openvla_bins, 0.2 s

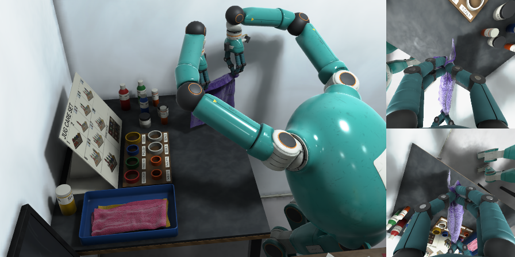R 163 -241 1739, 2 80 60, 65 45 -62, 0, tips 0 1 143, 12 17 145, -12 16 146. L 16 -161 1642, 3 78 62, -65 -46 61, 0, tips 0 -2 143, 12 -17 146, -12 -17 145. Base. Camera 1110, -3 -79 -61

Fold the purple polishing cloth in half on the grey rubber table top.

128 128 128 128 128 128 0 128 128 128 128 128 128 128 128 128 128 128 128 128 128 128 0 128 128 128 128 128 128 128 128 128 126 128 131
